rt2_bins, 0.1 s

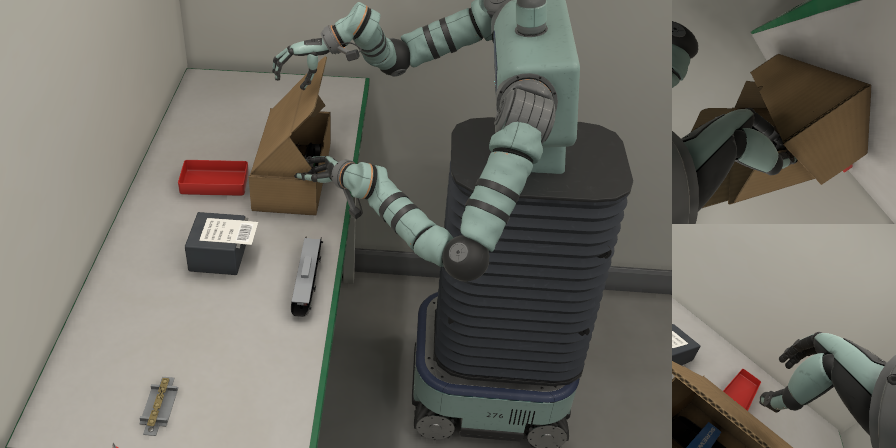R 563 52 291, 36 22 -91, 92 5 38, 48, tips 13 9 104, 18 69 105, 3 70 105. L 533 156 109, 96 0 -28, 0 100 0, 0, tips 12 -32 103, 17 -41 105, 3 -42 103. Base. Camera 280 1711 1270, 8 -76 -64, -99 -11 0

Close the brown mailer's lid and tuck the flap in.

0 122 129 122 130 132 126 103 128 128 128 128 128 128 128 128 128 128 128 128 128 128 128 255 128 128 128 128 128 128 128 128 128 128 128 128
